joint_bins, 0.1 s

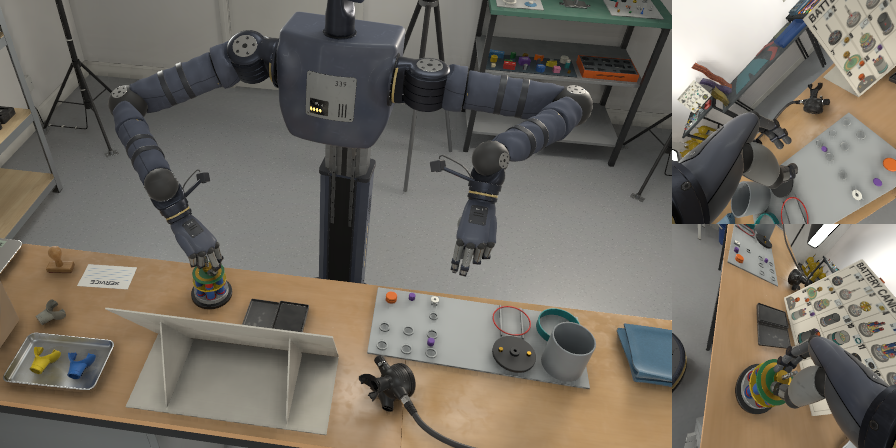R joints 56 59 -71 106 86 -50 -26, 489 -191 99, 0 1 -100, 42 91 1, 15, tips 18 32 124, 26 59 125, 7 64 126, -10 43 56, -22 42 50. L joints 88 93 -88 128 67 -60 41, 440 380 234, 0 0 -100, -100 0 0, 31, tips 15 -24 125, 24 -70 126, 6 -70 125, -10 -40 66, -21 -39 59. Torso joints 829. Base. Camera 1375 335 1112, -73 -18 -66, -26 96 3

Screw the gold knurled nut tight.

130 124 129 120 143 119 101 42 128 125 129 128 130 128 128 130 129 128 128 128 128 128 128 128 128 128 128 128 128 128 81 128 128 128 128 128 128 128 128 128 128 128 128 128 128 128 128 128 128 128
